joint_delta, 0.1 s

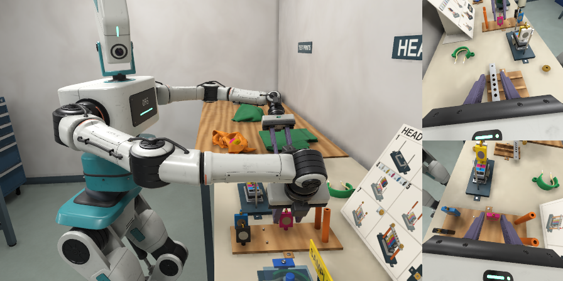R joints 81 32 -83 42 -60 87 -91, 593 -199 51, -10 59 -80, 99 17 0, 47. L joints 83 47 -89 62 -47 68 -76, 602 210 82, 13 -72 -68, -98 -18 0, 44. Torso joints 292. Base. Camera 544 -896 489, -19 93 -30, 98 18 -6

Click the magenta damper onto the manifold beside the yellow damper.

R497499500497499498497460 B500500500
